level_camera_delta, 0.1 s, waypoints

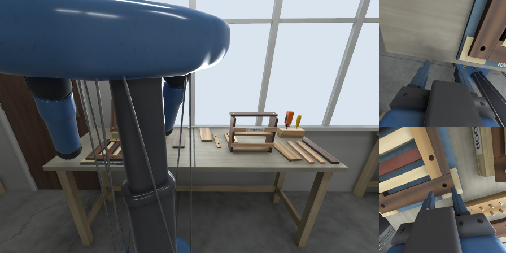R -342 567 1192, -16 99 2, 17 0 99, 43. L -749 571 923, 1 100 0, 100 -1 -1, 63. Base. Camera 648, 0 38 92, 100 0 0

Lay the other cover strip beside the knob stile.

R560500503500517498500 L500500501500500500500 B501500500
